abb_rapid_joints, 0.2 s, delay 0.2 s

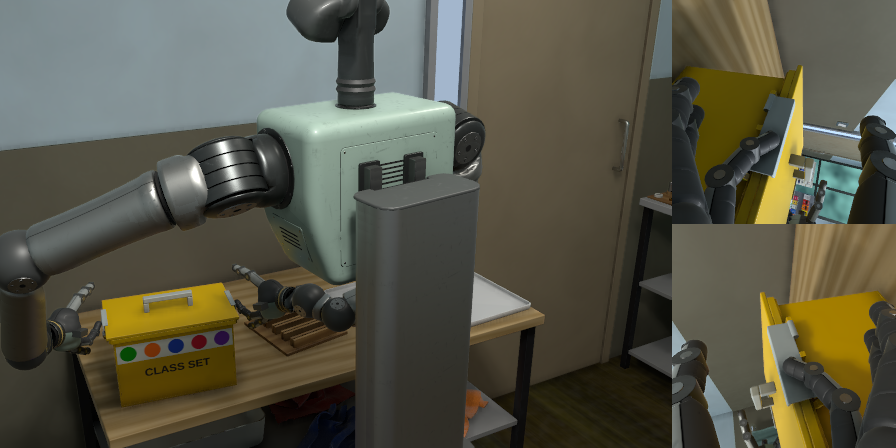R joints 14 24 -79 99 58 -27 -161, 526 -14 190, 94 20 -28, -27 -9 -96, 126, tips 0 -76 145, 23 74 147, 0 74 147, -23 5 145. L joints 55 60 -114 70 38 28 -102, 621 341 197, 70 -66 -28, 17 -23 96, 126, tips 0 75 145, 23 -74 147, 0 -74 147, -23 -10 147. Torso joints 932. Base. Camera -899 709 963, 77 -54 -35, -57 -82 -1
T_ROB_R: MoveAbsJ [14.0,23.8,-79.0,98.8,57.8,-26.9,-161.2], vmax, fine, tool0;
T_ROB_R: g_MoveTo 126.1;
T_ROB_R: Set_thumb [0.0,-75.6,145.0];
T_ROB_R: Set_index [23.0,74.3,146.7];
T_ROB_R: Set_middle [0.0,74.3,146.8];
T_ROB_R: Set_ring [-23.0,4.7,144.5];
T_ROB_L: MoveAbsJ [55.4,59.9,-114.2,70.4,38.1,27.5,-101.8], vmax, fine, tool0;
T_ROB_L: g_MoveTo 126.1;
T_ROB_L: Set_thumb [0.0,75.0,145.4];
T_ROB_L: Set_index [23.0,-73.7,146.9];
T_ROB_L: Set_middle [0.0,-74.1,146.6];
T_ROB_L: Set_ring [-23.0,-9.9,147.2];
Set_torso [932.2];
Set_base [0.0,0.0,0.0];

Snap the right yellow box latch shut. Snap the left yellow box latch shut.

T_ROB_R: MoveAbsJ [13.9,23.7,-78.6,98.7,57.5,-26.9,-161.3], vmax, fine, tool0;
T_ROB_R: Set_thumb [0.0,-75.0,144.8];
T_ROB_R: Set_index [23.0,74.4,146.9];
T_ROB_R: Set_middle [0.0,74.2,146.9];
T_ROB_R: Set_ring [-23.0,8.3,146.8];
T_ROB_L: MoveAbsJ [55.0,59.8,-113.6,70.2,37.9,27.8,-101.9], vmax, fine, tool0;
T_ROB_L: Set_thumb [0.0,76.1,145.2];
T_ROB_L: Set_middle [0.0,-73.5,146.8];
T_ROB_L: Set_ring [-23.0,1.8,144.4];
Set_base [0.1,0.0,0.0];
